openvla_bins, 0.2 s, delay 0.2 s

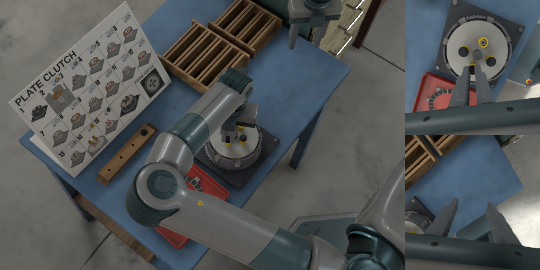R 284 -258 1424, 0 44 90, 99 -10 5, 60. L 70 6 1389, -1 45 89, 99 16 -7, 11. Camera 2140, 0 -44 -90

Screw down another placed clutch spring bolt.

128 128 128 128 128 128 120 128 128 128 128 163 201 17
